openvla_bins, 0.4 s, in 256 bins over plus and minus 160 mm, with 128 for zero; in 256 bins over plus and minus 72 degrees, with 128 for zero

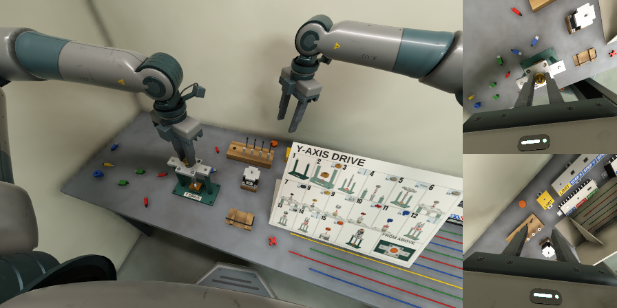R 193 -111 601, 0 64 77, 36 72 -60, 61. L -136 17 533, 0 64 77, 83 43 -36, 28. Base. Head 9 50. Camera 1397, 0 -64 -77

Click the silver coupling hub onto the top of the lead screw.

128 128 128 128 128 128 121 128 126 125 128 128 128 79 128 128 128 128 128
